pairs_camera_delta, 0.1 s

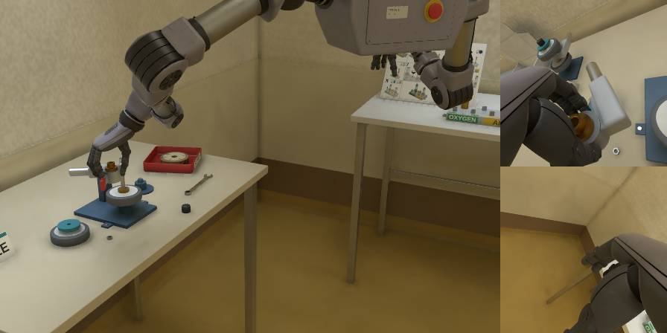R 451 -325 1925, 0 93 37, -33 -35 88, 96, tips 15 -12 123, 26 105 124, 5 106 125, -16 106 122, -40 102 103. L -353 13 1471, 0 93 37, 99 -5 13, 35, tips 15 -22 124, 23 -72 126, 5 -72 125, -13 -70 121, -32 -66 109. Base. Camera 737, 0 -93 -37

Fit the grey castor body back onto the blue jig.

R: position x=+0 y=+0 z=+0 | L: position x=-1 y=-32 z=+28 rotation rx=+0.0 ry=+11.9 rz=+4.8 grip=-15 thumb thumb_x=+4 thumb_y=-37 thumb_z=-14 index index_x=-2 index_y=+23 index_z=-6 middle middle_x=+0 middle_y=+13 middle_z=-4 ring ring_x=+0 ring_y=+6 ring_z=-1 little little_x=+0 little_y=+0 little_z=+0 | base forward=+0 left=+0 turn_left=+0.0
